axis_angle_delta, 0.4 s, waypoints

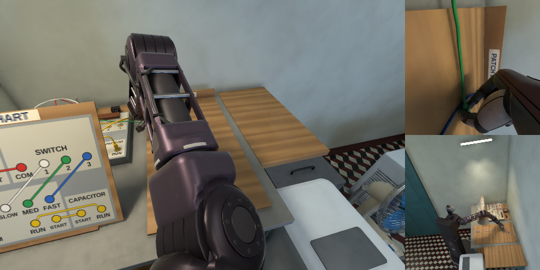R 276 -673 22, -67 -29 -69, 40 -92 0, 0, tips 13 30 104, 13 49 105, 6 37 57, -8 34 51, -18 33 47. Base. Head -80 42. Camera 65 -86 484, 13 -73 -67, -98 -17 0

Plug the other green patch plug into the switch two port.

position: 0.0 0.0 0.6; gripper: 0.0; thumb: 0.2 1.4 -0.6; index: 0.3 -1.5 -0.6; middle: 0.0 0.0 -0.3; ring: 0.0 0.0 -0.2; little: 0.0 0.1 -0.2
base: 0.0 0.0 0.0
